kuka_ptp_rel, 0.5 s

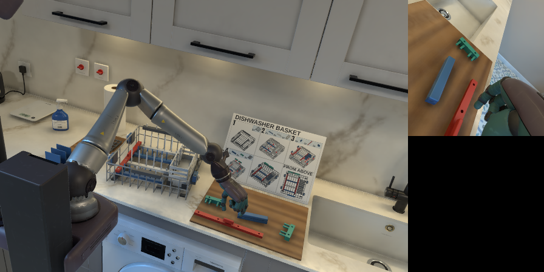R joints 1 59 -66 100 47 28 12, 374 -430 80, -7 0 -100, -2 -100 0, 31, tips 15 15 125, 15 78 125, 7 43 74, -10 40 66, -22 39 59. Torso joints 784. Base. Camera -633 -556 900, 85 23 -47, 33 -94 13

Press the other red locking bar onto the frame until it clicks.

PTP_REL {A1 -0.13, A2 -0.04, A3 -0.06, A4 0.11, A5 -0.02, A6 -0.03, A7 0.03}
GRIP(30.7)
SET_base({forward 0.7, left 13.9, turn_left -0.03})
